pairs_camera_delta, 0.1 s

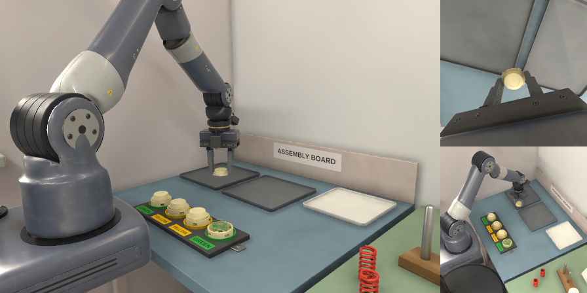R 2 69 1030, 4 97 24, 96 3 -28, 47. Base. Camera 365, -4 -97 -23

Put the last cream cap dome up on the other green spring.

position x=-1 y=+11 z=-55 rotation rx=-0.3 ry=+0.0 rz=+0.1 grip=-2 | base forward=+0 left=+0 turn_left=+0.0
